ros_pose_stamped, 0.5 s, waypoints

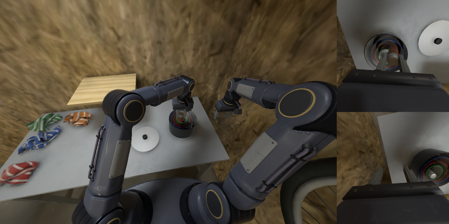R 449 -361 211, 0 -1 -100, 0 100 -1, 59. L 491 -126 207, 0 0 -100, 0 100 0, 31. Base. Head -5 48. Camera 52 -9 733, 66 -6 -75, -9 -100 0
right_pose: {position: {x: 0.4486, y: -0.3610, z: 0.2114}, orientation: {x: -0.001, y: 1.000, z: -0.003, w: 0.000}}
right_gripper: {position: 0.0593}
left_pose: {position: {x: 0.4905, y: -0.1259, z: 0.2068}, orientation: {x: -0.001, y: -1.000, z: 0.000, w: 0.001}}
left_gripper: {position: 0.0313}
base: {forward: 0.0000, left: 0.0000, turn_left: 0.000}
head: {pan: -0.088, tilt: 0.839}

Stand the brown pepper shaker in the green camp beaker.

right_pose: {position: {x: 0.4487, y: -0.3609, z: 0.2114}, orientation: {x: -0.001, y: 1.000, z: -0.003, w: 0.000}}
left_pose: {position: {x: 0.5309, y: -0.1499, z: 0.1823}, orientation: {x: -0.001, y: -1.000, z: 0.001, w: -0.001}}
left_gripper: {position: 0.0005}
base: {forward: -0.0001, left: 0.0000, turn_left: 0.000}
